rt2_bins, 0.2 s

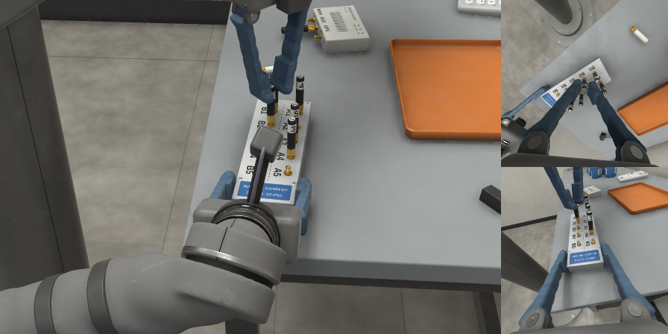R 404 -22 24, -28 86 -42, 95 31 0, 69. L 357 93 85, 0 0 -100, 42 91 0, 13. Camera 694 -627 604, -35 69 -63, 90 45 -1

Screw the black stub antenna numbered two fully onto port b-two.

0 128 128 128 128 128 128 134 128 128 128 127 128 215 227
